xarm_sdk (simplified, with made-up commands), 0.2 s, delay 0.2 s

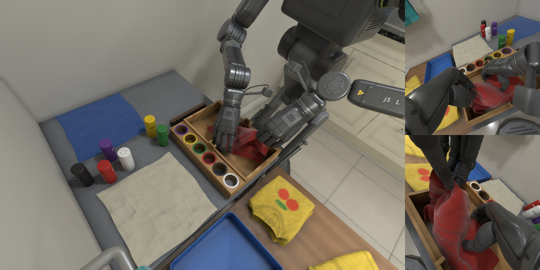R 406 124 28, -11 14 -98, 79 61 0, 60, tips 15 9 124, 21 84 125, 4 85 125, -13 84 122, -28 87 110. L 357 193 124, -1 -31 -95, -98 -17 7, 0, tips 15 -47 121, 17 -59 126, 4 -54 124, -12 -51 122, -28 -53 109. Base. Camera 755 425 608, -37 -50 -78, -86 50 8
right.set_servo_cartesian([405.7, 124.5, 27.8, -179.7, -10.3, 127.8])
right.set_gripper_position(529)
right.move_thumb(14.8, 9.4, 124.3)
right.move_index(21.3, 83.6, 125.1)
right.move_middle(3.7, 84.5, 125.2)
right.move_ring(-13.0, 84.5, 121.9)
right.move_little(-27.9, 86.9, 109.5)
left.set_servo_cartesian([356.7, 192.6, 124.4, 175.8, -17.9, -79.0])
left.set_gripper_position(0)
left.move_thumb(14.8, -47.2, 120.7)
left.move_index(17.0, -58.8, 125.7)
left.move_middle(3.6, -53.6, 123.7)
left.move_ring(-12.4, -51.2, 122.1)
left.move_little(-28.1, -53.0, 109.4)
base.move(0.0, 0.0, 0.0)

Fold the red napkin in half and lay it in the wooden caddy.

right.set_servo_cartesian([405.7, 124.4, 27.7, -179.8, -10.4, 127.7])
right.set_gripper_position(533)
right.move_thumb(14.8, 9.1, 124.3)
right.move_index(21.3, 83.8, 125.1)
right.move_middle(3.7, 84.0, 125.3)
right.move_ring(-12.9, 84.7, 121.9)
right.move_little(-27.8, 86.9, 109.5)
left.set_servo_cartesian([356.6, 192.6, 124.4, 175.8, -17.9, -79.0])
left.set_gripper_position(1)
left.move_thumb(18.7, -68.2, 109.4)
left.move_index(19.6, -38.8, 117.5)
left.move_middle(4.7, -48.5, 121.5)
left.move_ring(-12.4, -51.8, 122.1)
left.move_little(-28.0, -52.9, 109.4)
